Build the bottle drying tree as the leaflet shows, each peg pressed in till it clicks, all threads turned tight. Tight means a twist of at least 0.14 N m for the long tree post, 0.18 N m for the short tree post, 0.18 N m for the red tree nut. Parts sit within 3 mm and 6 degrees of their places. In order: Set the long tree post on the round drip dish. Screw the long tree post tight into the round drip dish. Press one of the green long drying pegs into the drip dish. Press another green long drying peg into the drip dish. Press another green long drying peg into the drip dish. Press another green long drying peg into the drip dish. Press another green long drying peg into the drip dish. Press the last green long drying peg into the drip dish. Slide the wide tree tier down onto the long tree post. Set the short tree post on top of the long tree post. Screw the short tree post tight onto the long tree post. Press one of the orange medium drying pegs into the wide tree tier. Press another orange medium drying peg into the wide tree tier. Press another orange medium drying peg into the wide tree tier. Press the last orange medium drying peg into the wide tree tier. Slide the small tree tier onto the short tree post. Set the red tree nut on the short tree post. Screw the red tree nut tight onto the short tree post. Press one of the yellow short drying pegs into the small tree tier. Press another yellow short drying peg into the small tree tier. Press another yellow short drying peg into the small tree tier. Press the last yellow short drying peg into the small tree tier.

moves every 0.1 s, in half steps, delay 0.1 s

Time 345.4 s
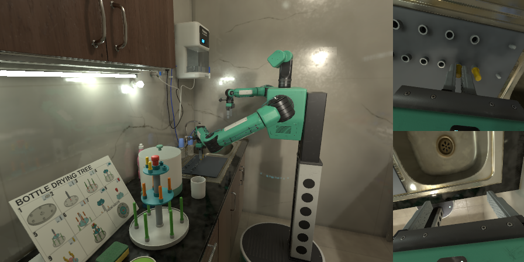C513 R577581722500600500535500594110e669525739 L510642632499600500535500594010e528584540

L501442478500520500500
L504438456500520500500
L504442421500518500500
L505448390499518498500e484478398
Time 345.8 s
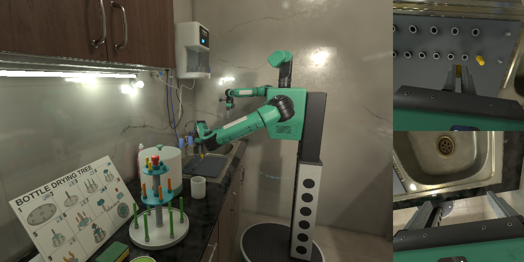C513 R577581723500600500535500594110e669525739 L510629623499600500549500587010e525579530

L504452374499520498500e489474383
L506452373499520498500e496474384
L507454375499518498500e505474383
L506452373499518498500e512470383
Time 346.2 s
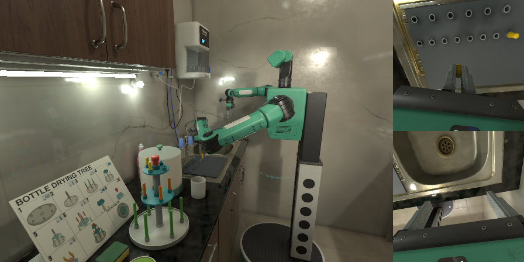C513 R577581722500600500535500594110e669525739 L511619597499600501561500580010e524574504

L504452374499518498500e519464384
L502452373499520498500
L497452374500520500500
L494452373500518500500
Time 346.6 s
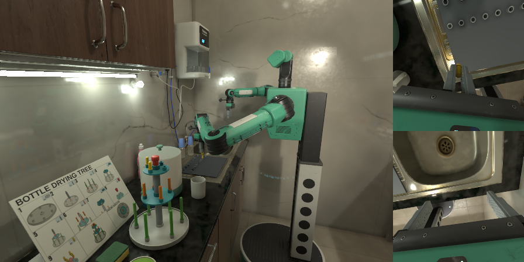C513 R577581722500600500535500594110e669525739 L511609570499600501572500570010e530565478

L488452374499518498500
L482452376497518499500
L479452378498518501500
L474452378500520500500
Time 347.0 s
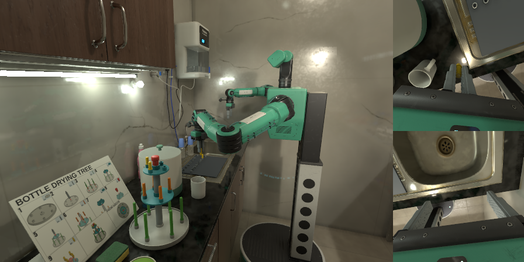C513 R577581722500600500535500594110e669525739 L507599543499600500580501559010e542556457

L469452381500520500500
L465452381500518500500
L459452385500518500500
L455454385499518498500
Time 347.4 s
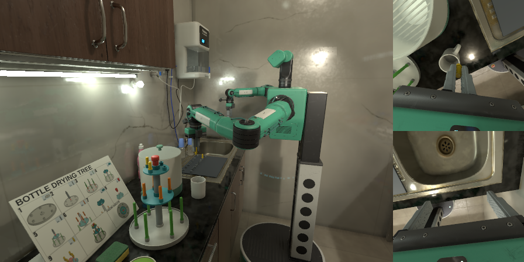C513 R577581722500600500535500594110e669525739 L499588518499600501588500547010e555547443

L450454388498518501500
L446454390498520501500e524474481
L445452391498520501500
L444454389498518501500
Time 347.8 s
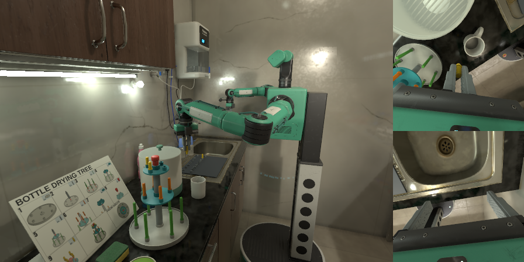C513 R577581722500600500535500594110e669524739 L487579494500600501594500534010e561541438

L442456390498518501500
L443454392498520501500
L442454395498520501500
L444456398498520501500
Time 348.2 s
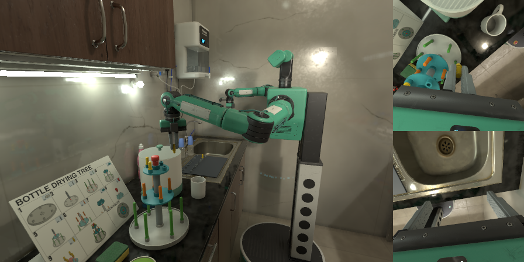C513 R577581722500600500535500594110e669524739 L474569470500600501598500520010e559540439

L452462412498518501500
L465474433498518501500
L480506463498520501500
L494534490499518503500
